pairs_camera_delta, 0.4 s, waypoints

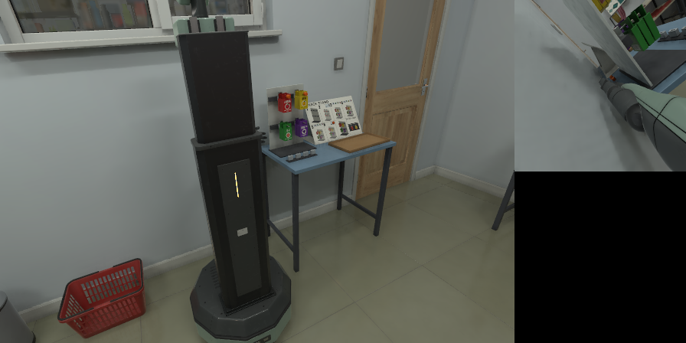R -67 -267 1808, -1 -21 98, 99 10 3, 34, tips 69 124 89, 34 172 116, 6 184 122, -22 173 117. Base. Camera 622, -8 -90 -43

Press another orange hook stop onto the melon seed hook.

position x=+3 y=-3 z=+9 rotation rx=+1.2 ry=-0.8 rz=+0.4 thumb thumb_x=+0 thumb_y=+0 thumb_z=+0 index index_x=+0 index_y=+0 index_z=+0 middle middle_x=+0 middle_y=+0 middle_z=+0 ring ring_x=+0 ring_y=+0 ring_z=+0 | base forward=+0 left=+0 turn_left=+0.0
